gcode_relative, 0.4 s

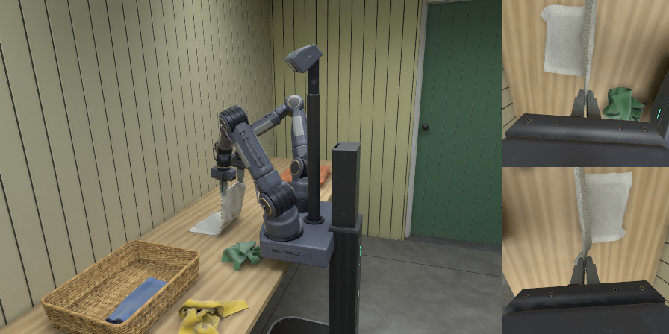R 414 -228 1028, 10 0 -99, 99 0 10, 4. L 417 -33 1027, 10 0 -99, -99 1 -10, 4. Base. Camera -357 1399 1612, 38 -88 -28, -92 -39 -5

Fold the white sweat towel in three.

T1 G91 G1 X-37.1 Y0.5 Z-33.4 A-0.3 B4.2 C0.0 S2.6
T2 G91 G1 X-37.5 Y-0.5 Z-33.7 A0.1 B4.4 C0.1 S2.2
